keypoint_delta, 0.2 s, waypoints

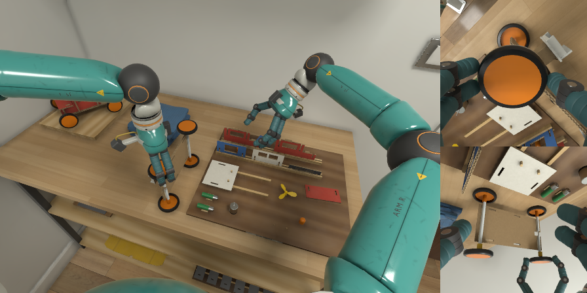R 113 445 512, -60 79 -15, 27 3 -96, 80, tips 0 -49 145, 12 48 147, -12 48 147. L -139 453 374, 1 100 0, -48 0 88, 62, tips 0 40 146, 12 -39 147, -12 -39 146. Base. Camera 621, 2 71 71, 100 -3 0

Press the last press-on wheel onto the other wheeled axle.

R500500500499500504501500496t500500500 L500500500496500507504500493t500504500i500496500m500496500 B500500500
